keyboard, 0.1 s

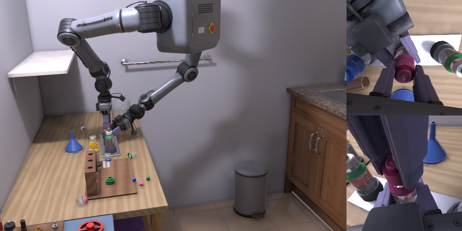R -360 654 1709, -69 38 -62, -67 0 74, 40. L -357 599 1711, 0 100 0, 3 0 -100, 34. Base. Camera 717, -1 31 95, 100 3 0

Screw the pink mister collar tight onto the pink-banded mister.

R> x10 L> z11
